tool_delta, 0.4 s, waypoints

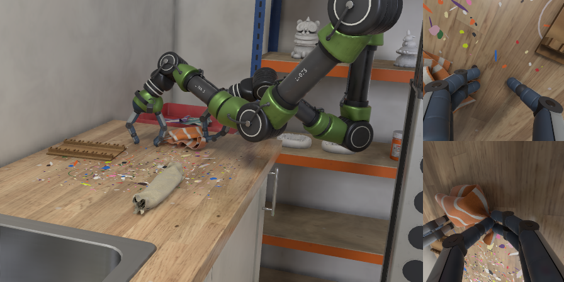R 11 380 1427, -41 90 13, 86 43 -27, 0, tips 0 -8 145, 12 5 147, -12 4 146. L -178 403 1436, -3 100 1, -99 -2 -10, 41, tips 0 30 145, 12 -29 147, -12 -28 146. Base. Camera 1330, 1 27 96, 100 -5 0

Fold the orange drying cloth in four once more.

R505520491500500500500t500505498i500494498m500496498 L501500502500500500501i500500500m500498500 B500500500
